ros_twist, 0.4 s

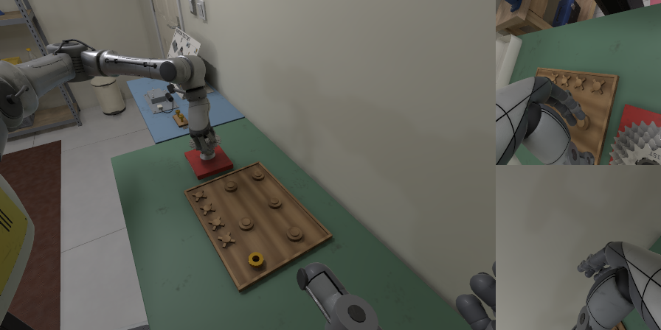R 535 -233 508, 14 99 -3, 94 -14 -31, 104, tips 9 -10 133, 25 112 135, 7 113 135, -11 113 131. L 472 453 151, 35 18 -92, 29 91 29, 47, tips 13 -19 134, 26 -82 136, 7 -82 136, -11 -43 71. Base. Camera 428 -276 654, 17 75 -64, 97 -25 -3

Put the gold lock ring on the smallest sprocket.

right_twist: {linear: {x: 0.000, y: 0.000, z: 0.000}, angular: {x: 0.00, y: 0.00, z: 0.00}}
right_gripper: {position: 0.104}
right_thumb: {thumb_x: 0.000, thumb_y: 0.000, thumb_z: 0.000}
right_index: {index_x: 0.000, index_y: 0.000, index_z: 0.000}
right_middle: {middle_x: 0.000, middle_y: 0.000, middle_z: 0.000}
right_ring: {ring_x: 0.000, ring_y: 0.000, ring_z: 0.000}
left_twist: {linear: {x: 0.027, y: -0.219, z: -0.011}, angular: {x: 0.06, y: -0.35, z: -0.30}}
left_gripper: {position: 0.047}
left_thumb: {thumb_x: 0.001, thumb_y: -0.005, thumb_z: 0.000}
left_index: {index_x: 0.000, index_y: 0.000, index_z: 0.000}
left_middle: {middle_x: 0.000, middle_y: -0.003, middle_z: -0.001}
left_ring: {ring_x: 0.000, ring_y: 0.000, ring_z: 0.000}
cmd_vel: {linear: {x: 0.000, y: 0.000}, angular: {z: 0.000}}
